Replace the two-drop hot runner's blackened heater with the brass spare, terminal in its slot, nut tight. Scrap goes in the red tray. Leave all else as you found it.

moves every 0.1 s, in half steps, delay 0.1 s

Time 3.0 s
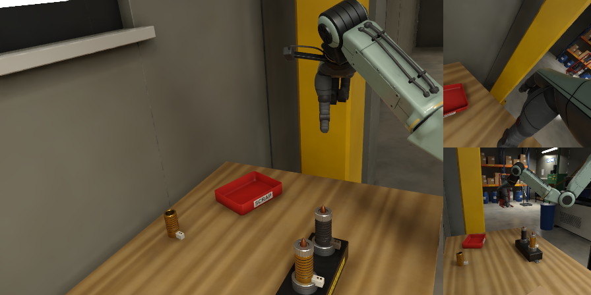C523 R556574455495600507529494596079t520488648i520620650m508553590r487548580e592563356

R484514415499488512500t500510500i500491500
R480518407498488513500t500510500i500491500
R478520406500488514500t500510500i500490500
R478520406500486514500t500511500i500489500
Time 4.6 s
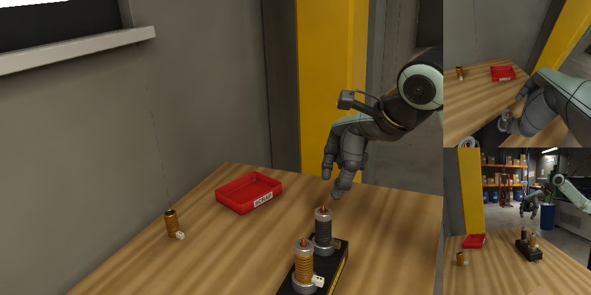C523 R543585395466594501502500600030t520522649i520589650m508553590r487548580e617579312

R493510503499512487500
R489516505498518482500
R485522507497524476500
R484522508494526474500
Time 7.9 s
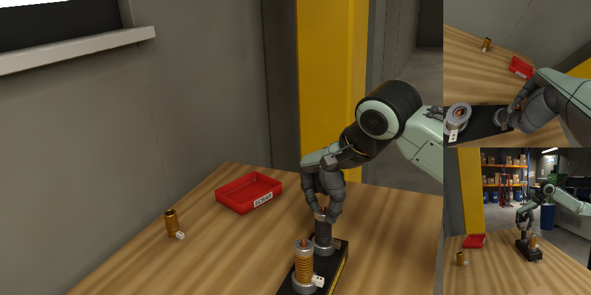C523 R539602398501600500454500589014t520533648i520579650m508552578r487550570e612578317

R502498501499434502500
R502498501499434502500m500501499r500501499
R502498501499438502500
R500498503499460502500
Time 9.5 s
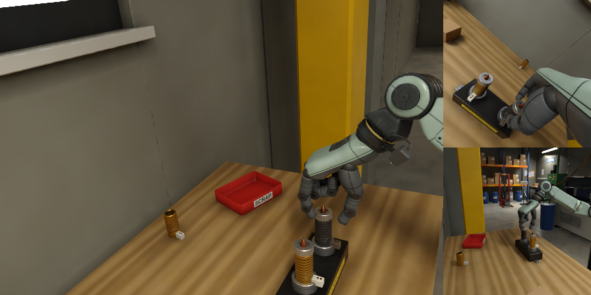C523 R541602394499600501411499545024t521529648i519591651m508554576r486551567e614578318

R516502484t499494501m500498509r500499506
R516500487i500495499m500500507r500499507
R519500491i500492499m500501506r500499506
R521502495i500491499r500499505
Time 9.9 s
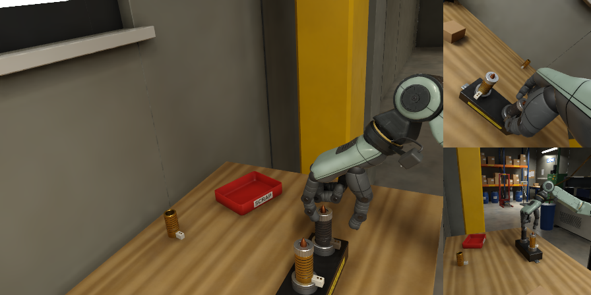C523 R543602391499600501410499544032t520522649i520595650m508552586r487549576e616579315

R524502500i500490499
R527500504i499490499
R526500509i498493500
R522500513
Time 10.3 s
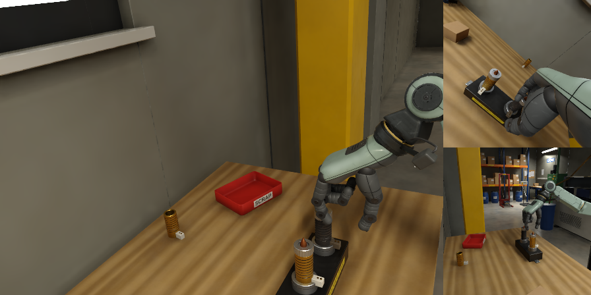C523 R547602389499600501410499544027t520522649i521584649m508553589r487549579e618579313

R520502514i497502501
R515502513i498505501
R512502514i498506501
R508502516i498507500
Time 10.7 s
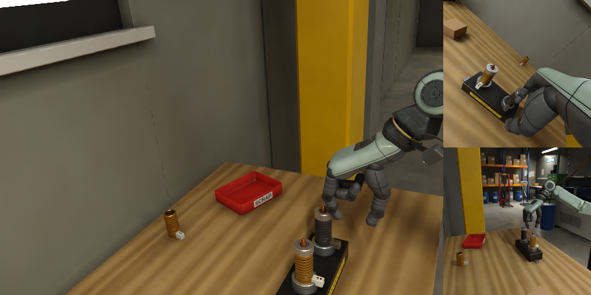C523 R551602392499600501410499545026t520522649i520582650m508553589r487549579e618579312

R504502518i498508500
R500502520i498509500
R494502518498502499500i498510500
R490502515i498510501
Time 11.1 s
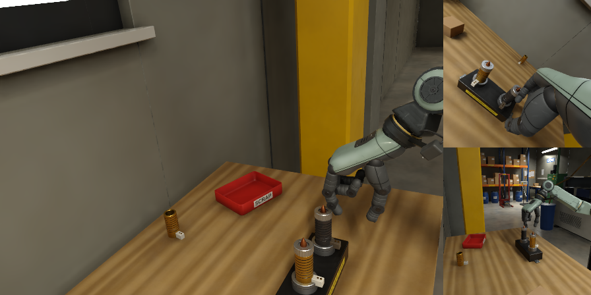C523 R553602395499600501411499545027t520522649i520584649m508553589r487549579e617579315

R485502514i498512501
R482502512t499500500i497513501
R478504507i497514501
R476504503i498513500
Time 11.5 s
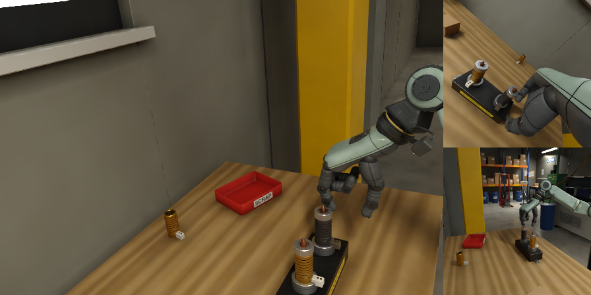C523 R551602398500600501411499546029t520522649i519588650m508553589r487549579e615578318

R475502497
R477502494i499503500
R481500492i500499500
R487500491i500496500
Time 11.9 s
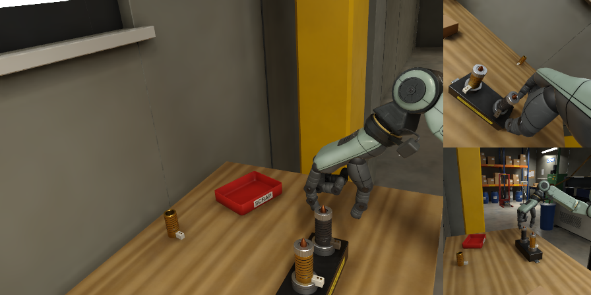C523 R546602398500600501411500545035t519522649i518600650m508553589r487549579e614578319

R490500490i501494500
R489502487i501492500
R489502485i501491500
R493500483i501490500
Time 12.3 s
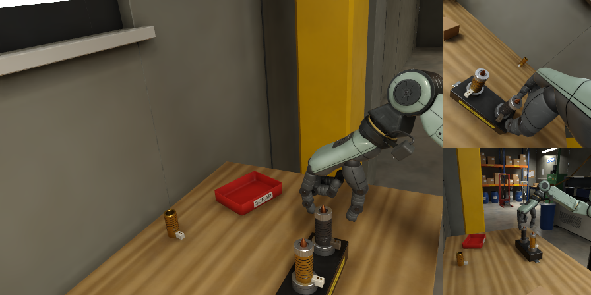C523 R543602396500600501411500545033t519522649i518597650m508553589r487549579e614578319

R497500483i502490500
R500500483i502489499
R503500485i502488499
R508500486i501488499
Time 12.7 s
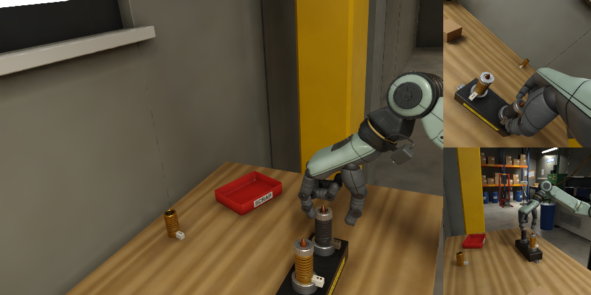C523 R542602393500600501411500545032t519522649i519594650m508553589r487549579e615578317

R512500486i501488499
R515500489i501488498
R519500494i500489498
R521500498i500491498
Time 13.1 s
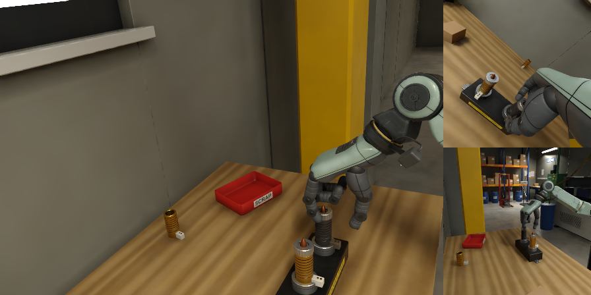C523 R543602390500600500410500545029t519522649i521588650m508553589r487549579e616579315

R522500501i499495499
R524500505i498498500
R521500508i498501501
R520500510i498504501
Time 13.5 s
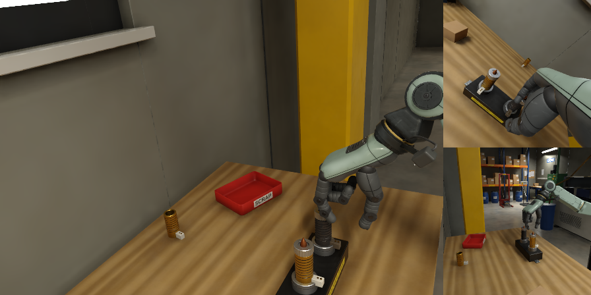C523 R548602390500600500410499545025t519523649i521580649m508553589r487549579e618579313

R518500513i498506501
R515502513i497507501
R513502516i497508501
R509502519i498509500
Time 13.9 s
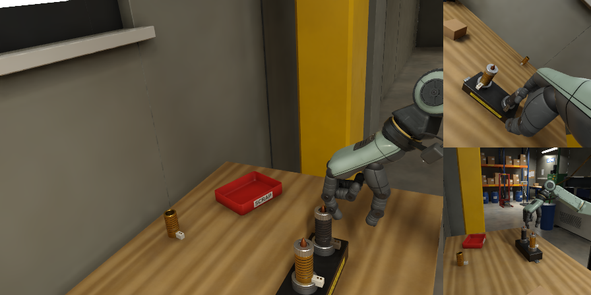C523 R551602391499600500411499545026t519523649i520583650m508553589r487549579e618579313

R503502520i498509500
R499502519i498510500
R494502518i498511501
R490502517i497513501
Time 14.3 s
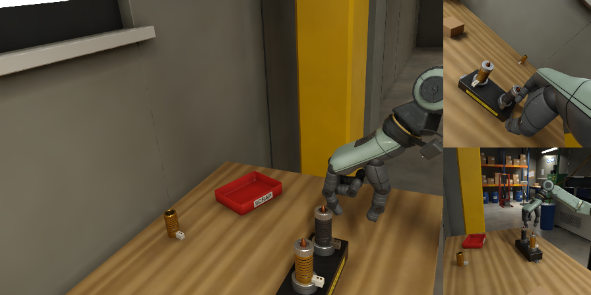C523 R552602395500600500411499545026t519523649i520584649m508553589r487549579e617579315

R484502516i497514501
R481502513i497515501
R477502508i497515501
R476502503i498513500
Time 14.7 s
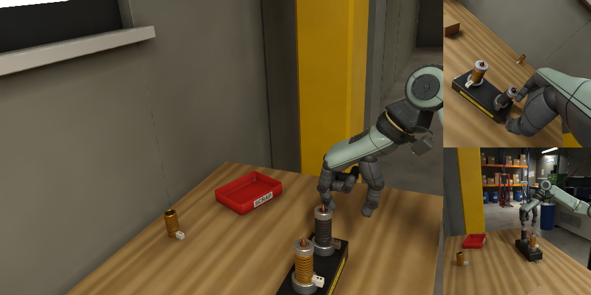C523 R550601399500600501411499546031t519523649i518593650m508553589r487549579e615578318

R478502497
R480500493i500501499
R483498493i500497500
R486500495i501494500
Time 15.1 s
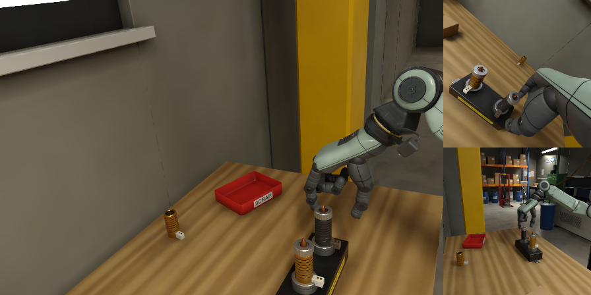C523 R546601398500600500411500546035t519522649i518600650m508553589r487549579e614578320

R487500491i501492500
R489500487i501492500
R494500491i501491500
R499500494i501491500
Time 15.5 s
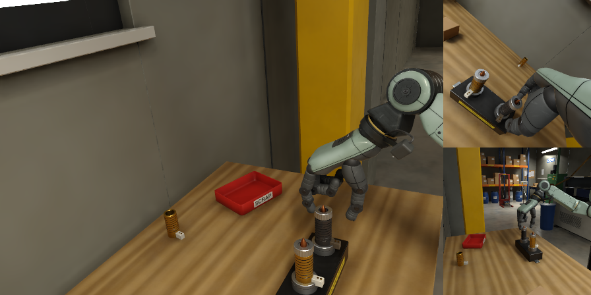C523 R543601396500600500411500545033t519522649i518596650m508553589r487549579e613578319

Ri502490499
Ri502489499
Ri502488499
R500500490i502488499
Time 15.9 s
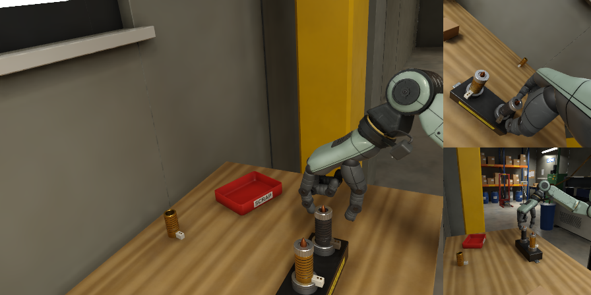C523 R543602397500600500411500545032t519522649i519595650m508553589r487549579e613578319

R499500484i502487499
R498500482i502486499
R501500481
R507500483i502486498
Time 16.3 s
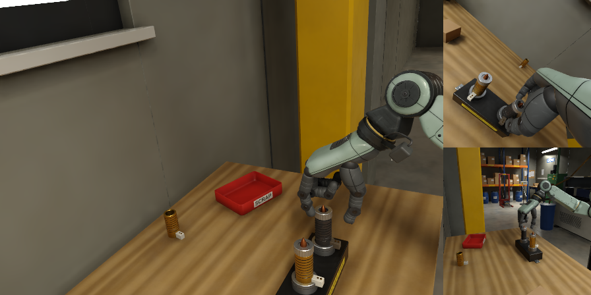C523 R542601394500600500411500545031t519522649i519593650m508553589r487549579e614578318

R510500485i502486498
R514500488i501487498
R516500492
R520500497
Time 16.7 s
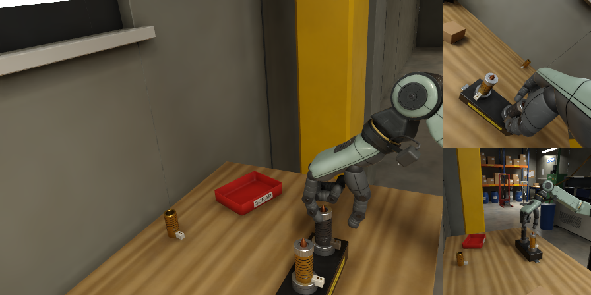C523 R543602390500600500411500545026t519522649i522583649m508553589r487549579e615578316

R520500500i499497499
R520500502i498501500
R522500503i497503501
R523500506i497506501
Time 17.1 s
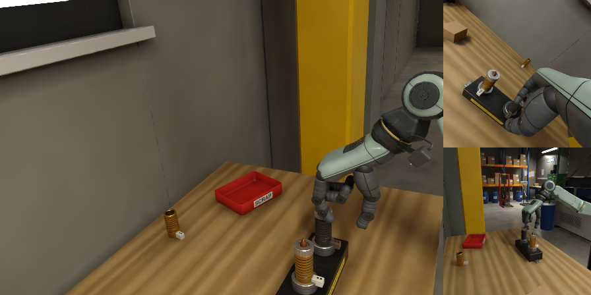C523 R547601390500600500411500545025t519523649i521580648m508553589r487549579e617579314

R522500511i497507501
R518500516i498508501
R514502515i498509501
R510502517i498510501
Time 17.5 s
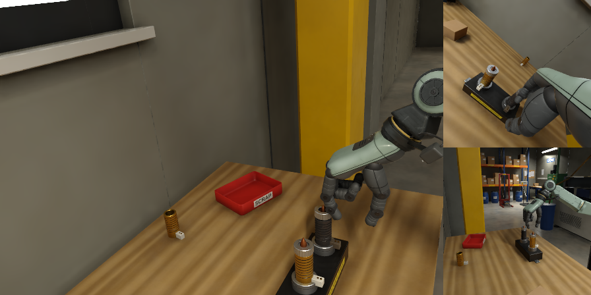C523 R551601391499600500411499545026t519523649i520583649m508553589r487549579e618579313

R508502520i498511500
R502500521i498511500
R498500520i498512500
R493502520i498513501
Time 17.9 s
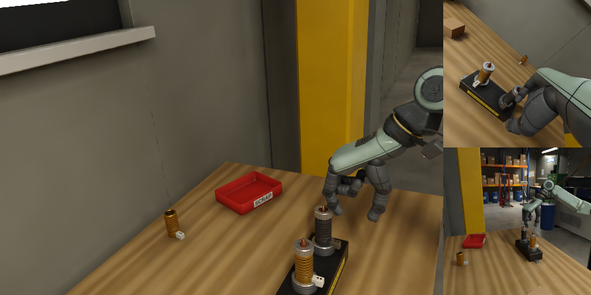C523 R553601394500600500411500545027t519523649i520584649m508553589r487549579e617579314

R487502518i497514501
R482502514i497515501
R479502509i498515501
R477502505i498515501
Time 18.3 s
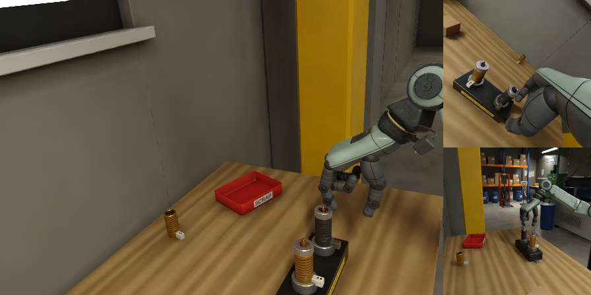C523 R551601398500600500411500546029t519523649i519588650m508553589r487549579e616578317

R474502501
R476502495i499505500
R482500494i500499500
R486498495i501495500
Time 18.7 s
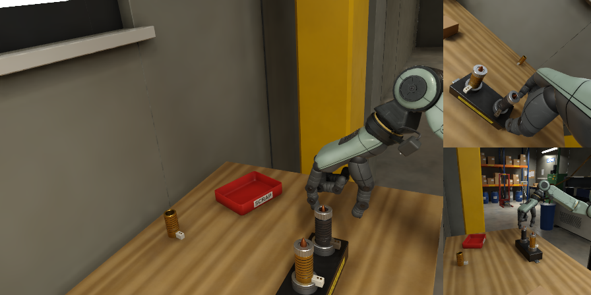C523 R546601398500600500411500545036t519522649i517601650m508553589r487549580e614578320

R487500494i501493499
R487500491i501492499
R489500487i501492499
R492500484i501492500
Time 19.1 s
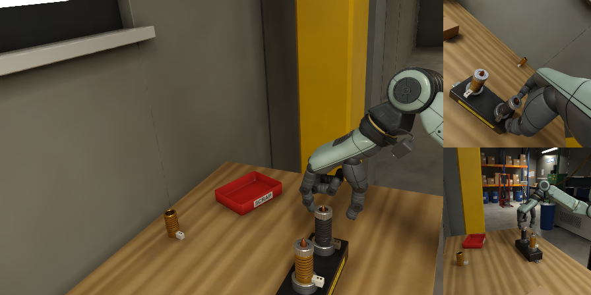C523 R543601397500600500411500545033t519522649i518597650m508553589r487549580e613578320

R496500482i502491500
R500500483i502490500
R502500484i502489499
R506500485i501489499
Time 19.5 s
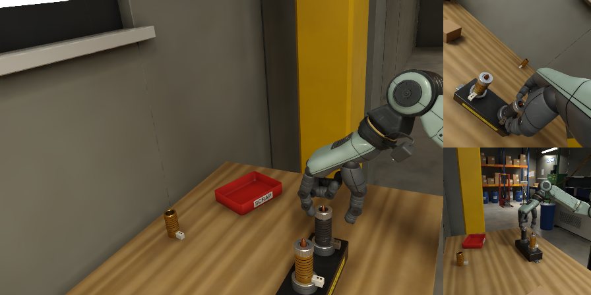C523 R542601393500600500411500545032t519522649i519594650m508553589r487549579e614578318

R509500487i501489499
R514500488i501489499
R517500490i501488499
R521500495i500489499
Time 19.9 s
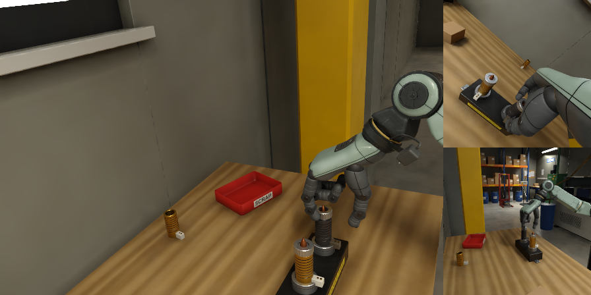C523 R543601391500600500411500545030t519522649i521590650m508553589r487549580e615578316

R523500499
R522500503i498497499
R523500506
R522500511i498503500
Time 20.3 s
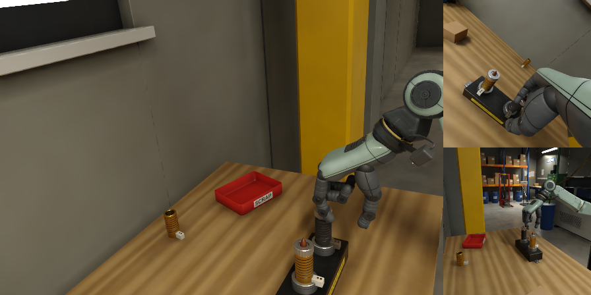C523 R547601390500600500410500545025t519523649i521581649m508553589r487549580e617579313

R521500512i498505501
R517500514i498507501
R514500515i498508501
R510500517i498509501
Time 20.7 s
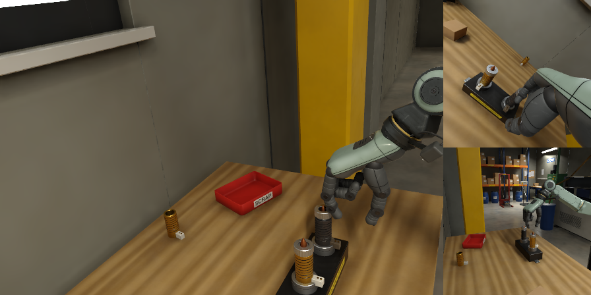C523 R551601391500600500411500545026t519523649i520582649m508553589r487549580e618579313

R506500519i498510501
R500500520i498510501
R496502519i498511501
R492502519i498512500
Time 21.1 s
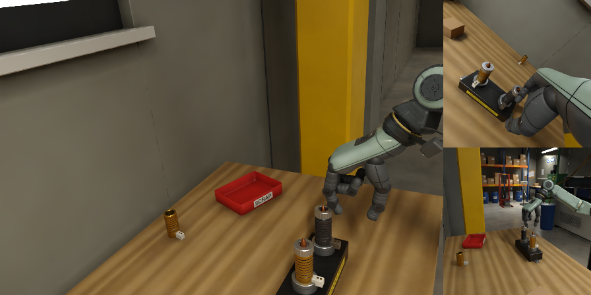C523 R552601395500600500411500545027t519523649i520584650m508553589r487549579e617579315

R486502517i498513500
R482502514i498515501
R479502509i497517501
R475502504i498516501
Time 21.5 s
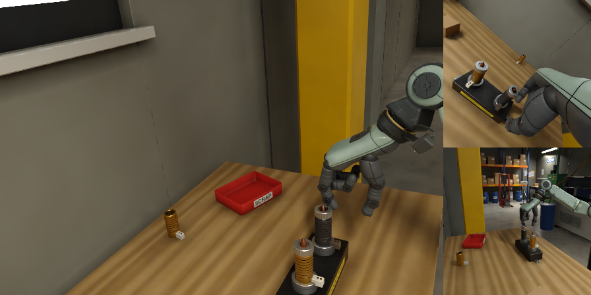C523 R551601398500600500411500546029t519523649i519588650m508553589r487549579e615578318

R476502500
R479500495i500503500
R483498493i500498500
R487498494i501495500
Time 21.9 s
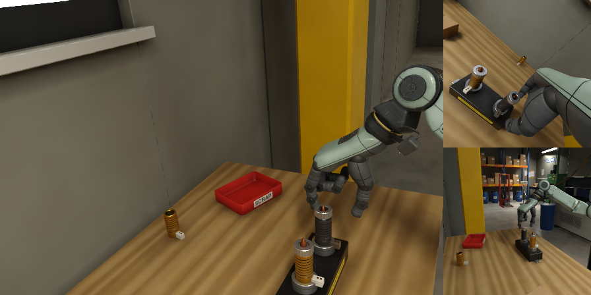C523 R546601398500600500411500545035t519522649i518601650m508553589r487549579e614578320

R486500495i501493500
R474500499i501492500
R463498503500502500500i501491499
R474498506500526500500
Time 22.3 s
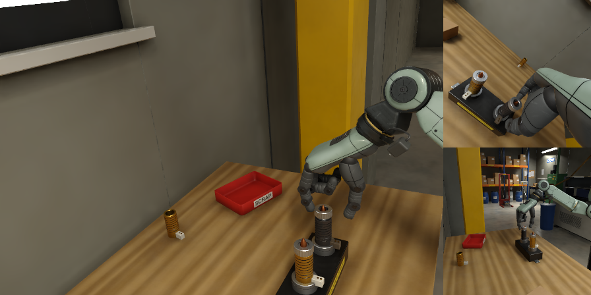C523 R541601398500600500411500546032t519522649i519594650m508553589r487549580e613578321

R489498505500552500500i501497500
R500498500502564501500
R501498498502568501500
R501500498500568500500
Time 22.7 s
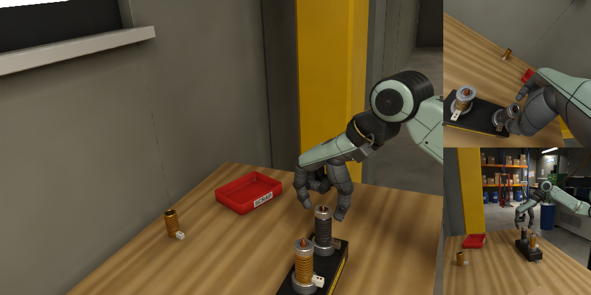C523 R539601398500600500435500576030t519522649i520590650m508553589r487549580e612578319

R500500500501568498500
R499500502501568498500
R499500502500570500500
R500500500500574500500
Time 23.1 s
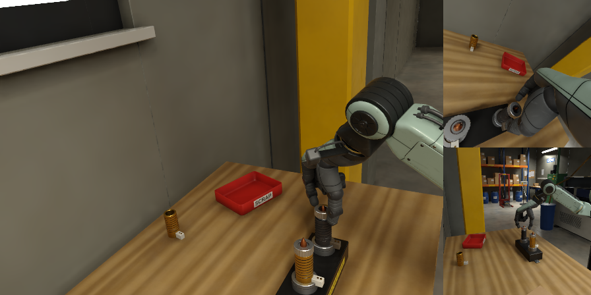C523 R539601398500600500489500599030t519522649i520590650m508553589r487549580e608578319

R500500500501578498500
R500500500500582497500
R500500500500580497500
R499500502500550497500
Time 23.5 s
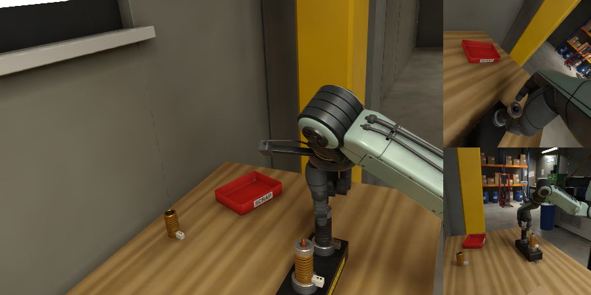C523 R539601398499600501548500588030t519522649i520590650m508553589r487549580e596575325

R500498500498518499500
hold
hold
R500500500498498499500t501502500i500498500
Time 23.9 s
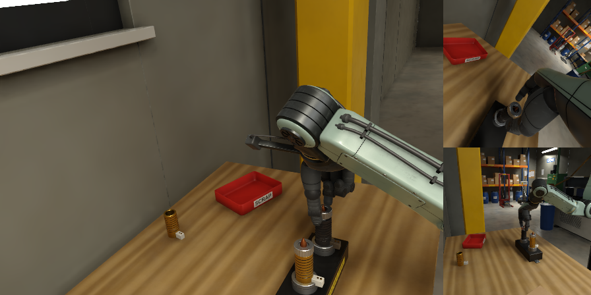C523 R539600398500600500555500584030t519522649i520590650m508553589r487549580e593574326

R499502502t501506500i500495500
R499502502500498500500t500509500i500492500
Rt500511500i501490500
Rt500511499i501489500
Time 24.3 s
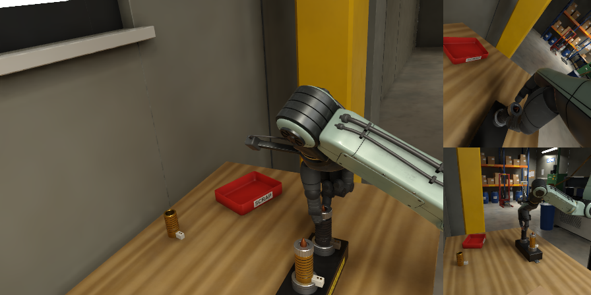C523 R539601398500600500554500584019t520530649i520583650m508553589r487549580e593574326

Rt500504500
Rt500506498i501494498r500500499
Rt501513496i502488496m500500496r500500496
R501498498500488500500t501519494i502483494
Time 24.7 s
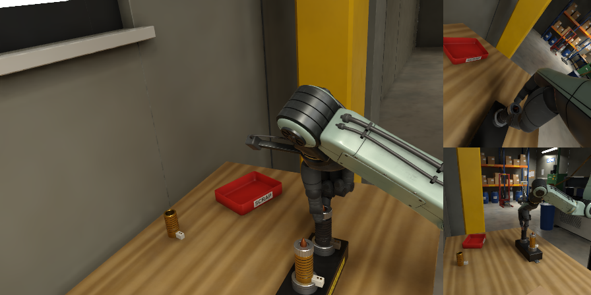C523 R539601398500600500554500584015t520532649i521580650m508553588r487549578e593574326

R501494498500470500500t501518495i502483495m500500496r500500496
R500494500500446500500t501518495i503482495m500500496r500500497
R500494500500424500500m500500496r500500497
R501494498502420501500m500500496r500501497
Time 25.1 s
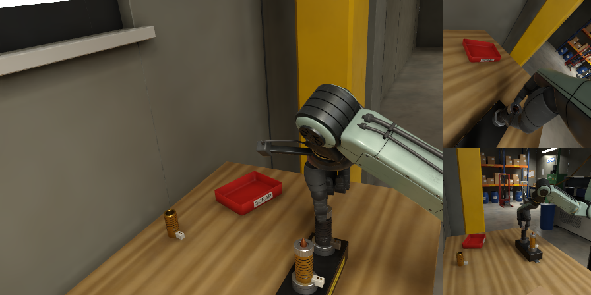C523 R539601398501600499526501597014t520533649i520579650m508553583r487549574e599576323

R500494500500424503500
R500494500500426503500m500500496r500501497
R500494500500428503500
R500494500500430503500m500501497r500501497
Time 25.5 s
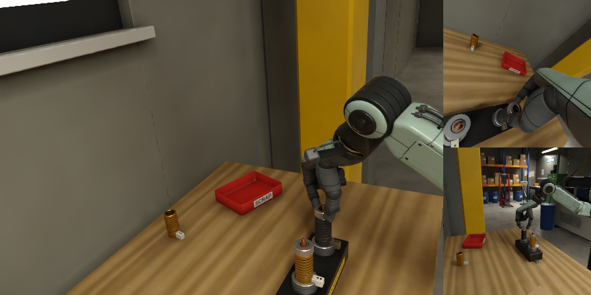C523 R539601398501600499468501595014t520533649i521580650m508553578r487550570e609578318

R502494501500432503500
R502494501500432503500
R499494502502432501500
R499494502502430501500
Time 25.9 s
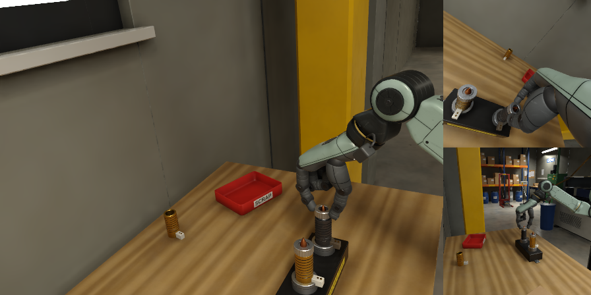C523 R539601398501600500421501561015t520533649i521579650m508554576r487551568e612578320

R500494503499428502500
R500492503497426500500
R499492502499420502500
R499494502499416502500
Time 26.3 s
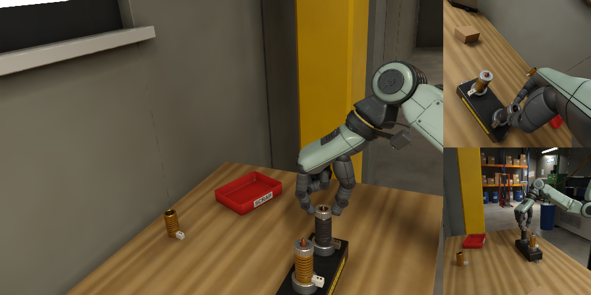C523 R539600398500600501401500516015t520533649i521579650m508554576r487551568e609577327

R500496503498412499500
R499498502498410499500
R499496502498436499500
hold
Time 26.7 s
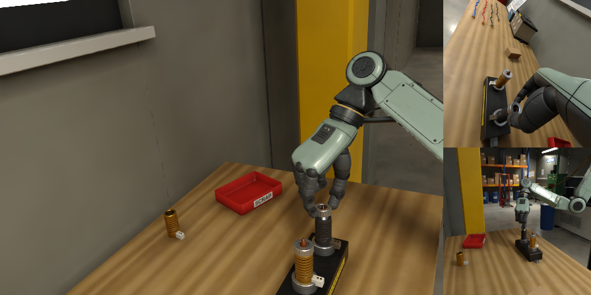C523 R539600398500600501412500453015t520533649i521579650m508554576r487551568e602571343

hold
hold
R500482500500506500500
R499464502500512500500
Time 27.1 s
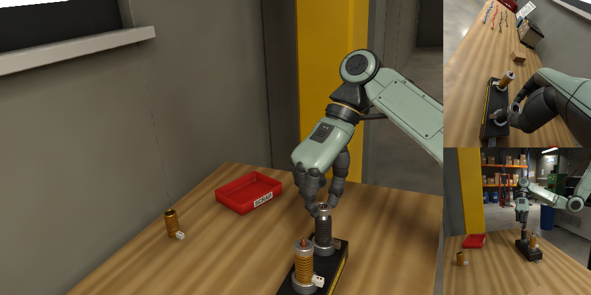C523 R539599398500600501414500449014t519533649i521579650m508554576r487551568e600570346

R499458502500518500500
R492464504500522500500
R461488521500518500500
R428514539500512500500
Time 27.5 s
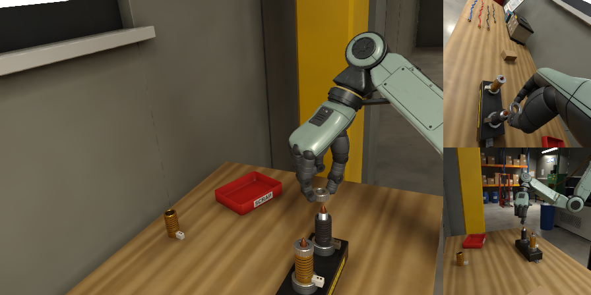C523 R537591399500600501408500462014t519533649i521579650m508554576r487551568e600570346

R418538547
R421558545500504500500
R444578531
R467592518
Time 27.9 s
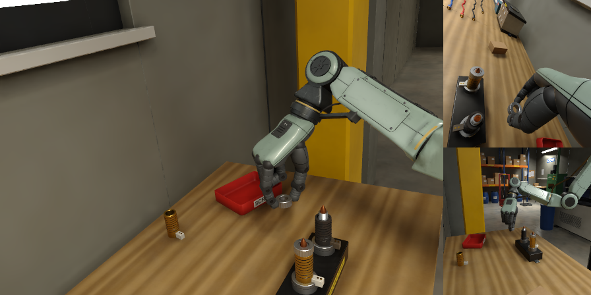C523 R519604409501600499406501466014t519533649i521579650m508554576r487551568e591564354

R485598507
R496598502
R500586500
R500568500
